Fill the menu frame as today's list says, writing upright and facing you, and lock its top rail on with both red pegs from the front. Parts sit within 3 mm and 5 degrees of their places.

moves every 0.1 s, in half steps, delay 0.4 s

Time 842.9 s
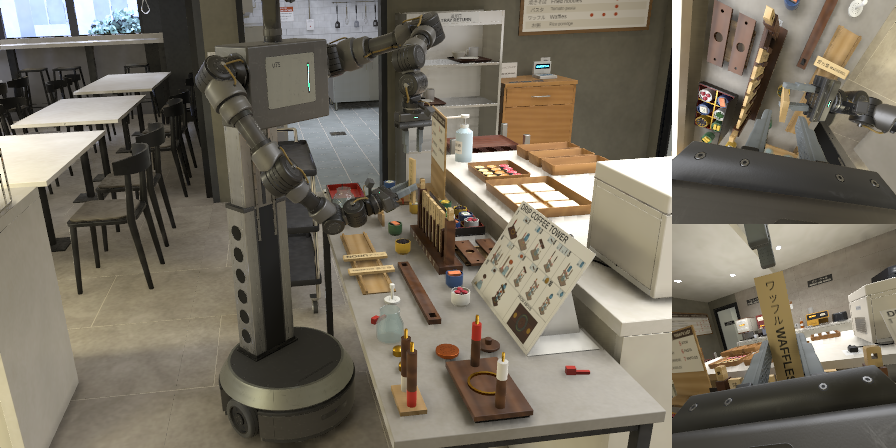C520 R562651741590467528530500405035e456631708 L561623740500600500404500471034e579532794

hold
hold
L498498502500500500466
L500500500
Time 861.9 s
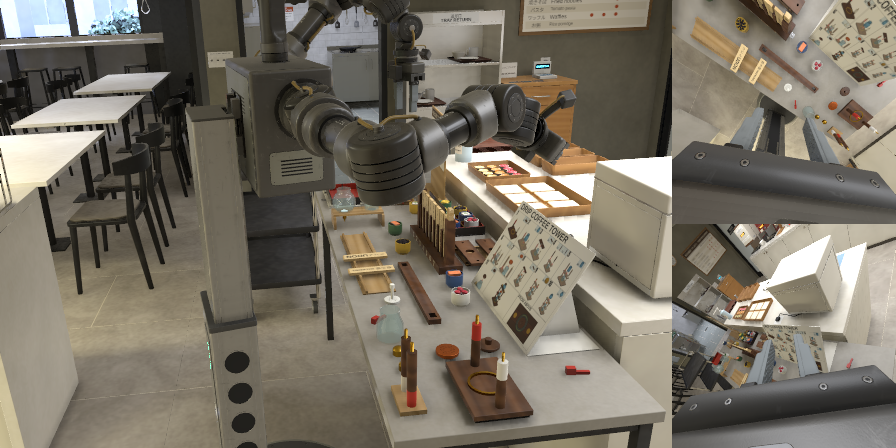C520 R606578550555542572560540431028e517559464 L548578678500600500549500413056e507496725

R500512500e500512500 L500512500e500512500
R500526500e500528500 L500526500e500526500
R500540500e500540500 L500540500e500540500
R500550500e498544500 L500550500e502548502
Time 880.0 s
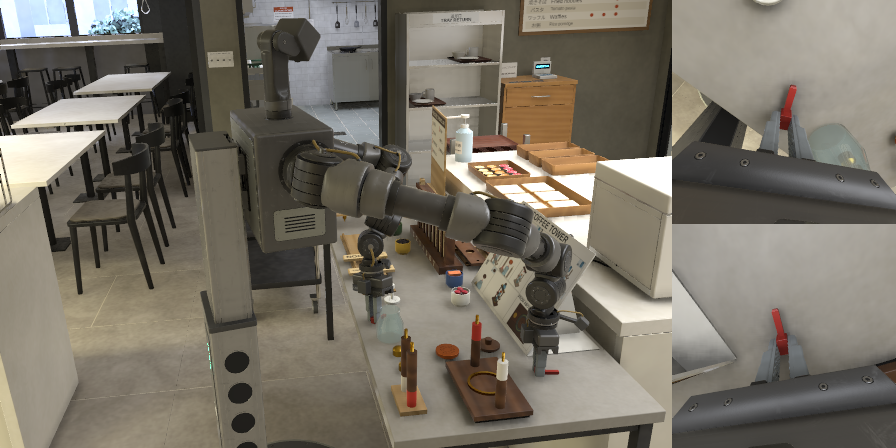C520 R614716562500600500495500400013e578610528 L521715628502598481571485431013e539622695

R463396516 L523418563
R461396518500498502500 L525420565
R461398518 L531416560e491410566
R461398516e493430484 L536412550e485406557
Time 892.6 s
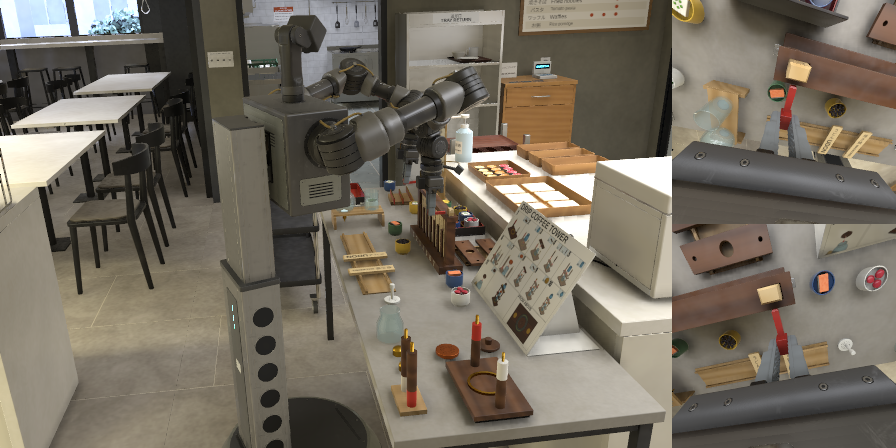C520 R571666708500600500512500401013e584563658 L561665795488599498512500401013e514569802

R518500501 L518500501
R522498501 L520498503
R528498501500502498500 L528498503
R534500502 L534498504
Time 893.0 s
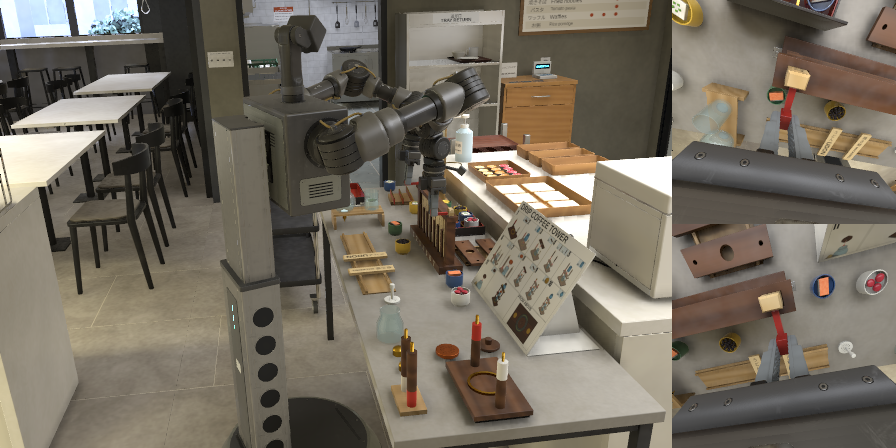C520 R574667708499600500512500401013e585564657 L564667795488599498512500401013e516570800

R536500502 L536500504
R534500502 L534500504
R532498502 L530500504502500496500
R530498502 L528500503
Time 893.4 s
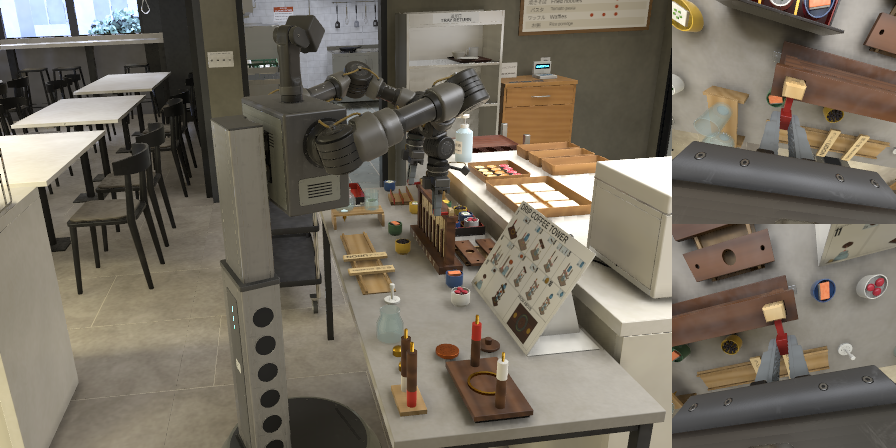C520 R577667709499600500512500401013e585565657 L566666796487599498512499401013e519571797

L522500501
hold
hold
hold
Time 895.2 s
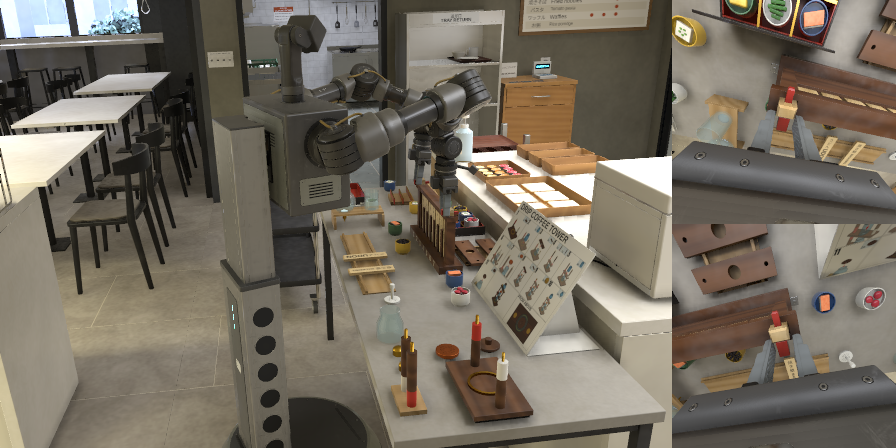C520 R583667709500600500512500401026e586565656 L573667796488599499512501401026e523573792

R500460498 L500458500
R496434496e489450485 L496432502
R491418490e485436477 L490418507
R485412477e486434467 L481412517
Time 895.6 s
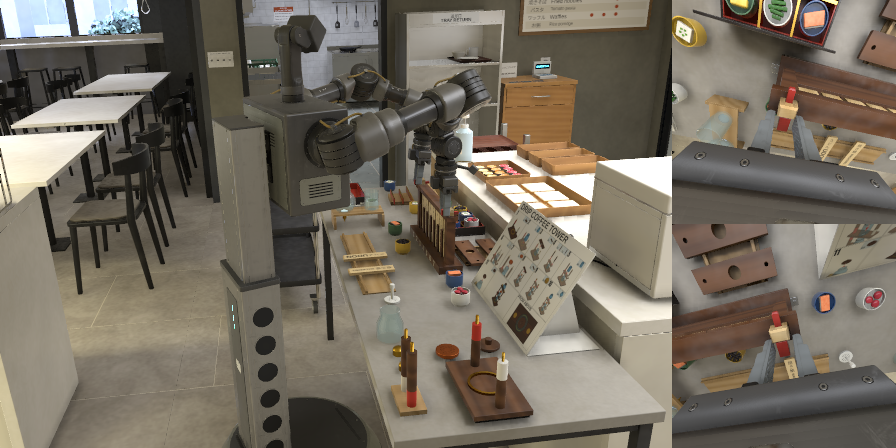C520 R583667709500600500512500401026e585565656 L573666797488599499512500401026e523573792

R482414467e486436455 L473414527
R478424463 L468424530
R478436463 L470436531
R482450469 L475450527
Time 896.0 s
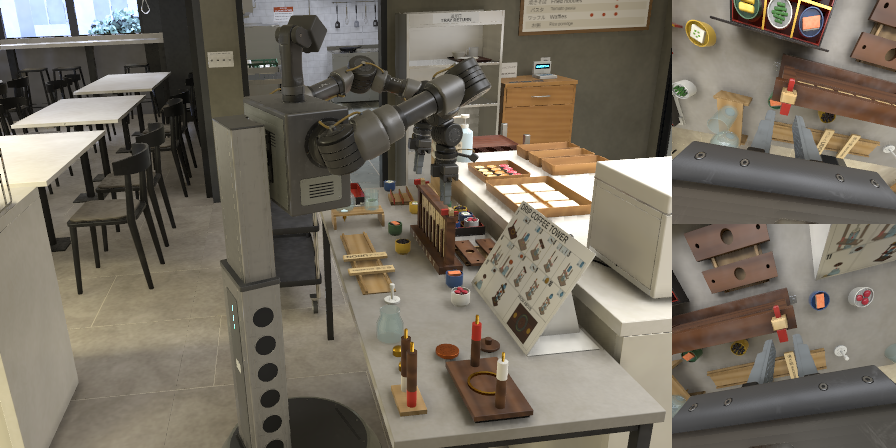C520 R582655709500600500512500401026e584556654 L572654797489599499512500401026e521565792

R487466477 L483466519
R495484490 L492484510
R500494496 L498494504
L500500500
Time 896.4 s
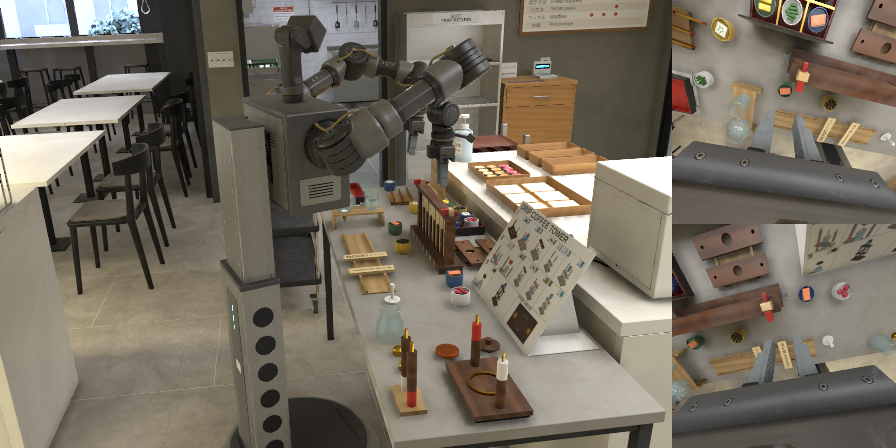C520 R578639701501600500512500401026e581544644 L566639803489599499512500401026e514554795

R500500500
hold
hold
hold
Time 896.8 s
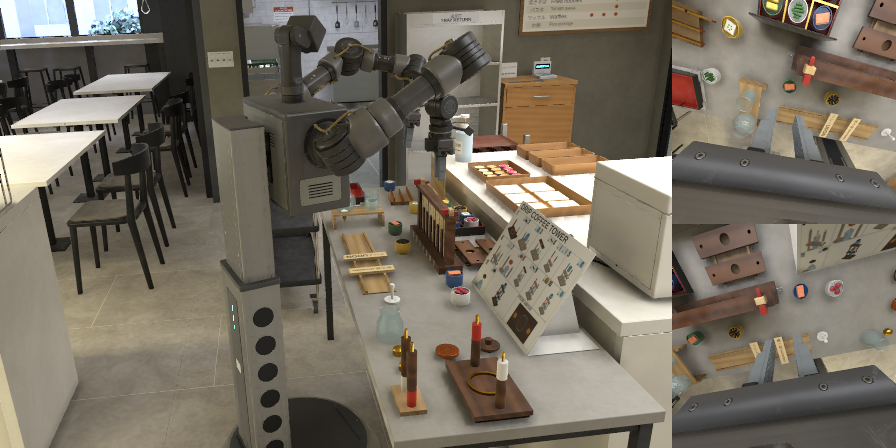C520 R577634698501600500512500401026e580541641 L564634806489599499512500401026e511551795

hold
hold
hold
hold
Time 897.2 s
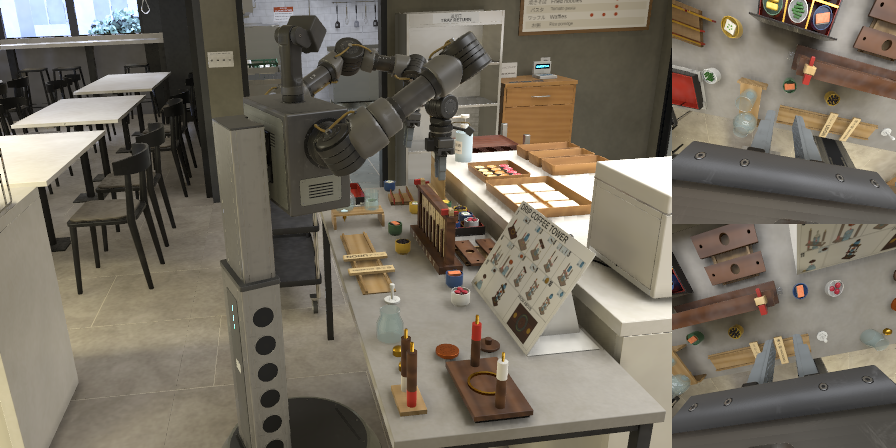C520 R577634698500600500512500401026e580541641 L564634806489599499512500401026e511551795

hold
hold
hold
hold
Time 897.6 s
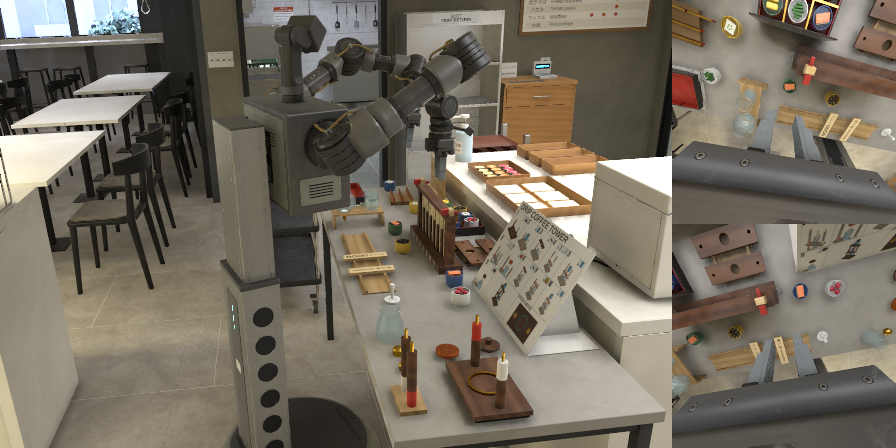C520 R577634699500600500512500401026e580541641 L564634806488599499512500401026e511551795

hold
hold
hold
hold
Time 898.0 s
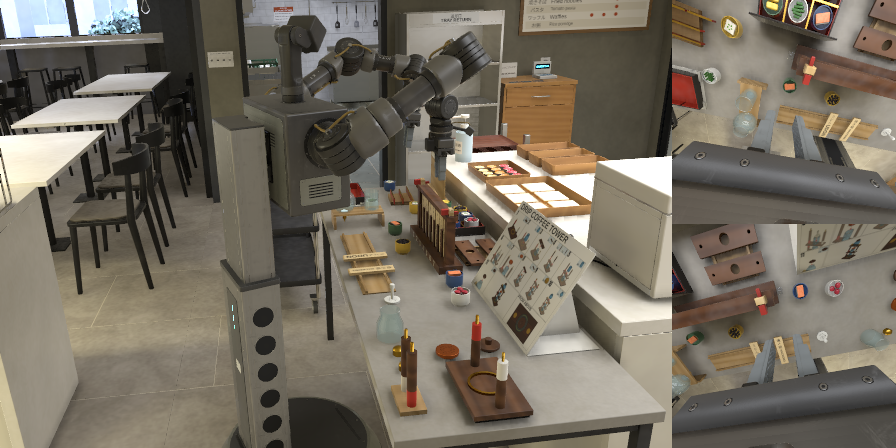C520 R577634698500600500512500401026e580541641 L564634806488599499512500401026e511551795

done
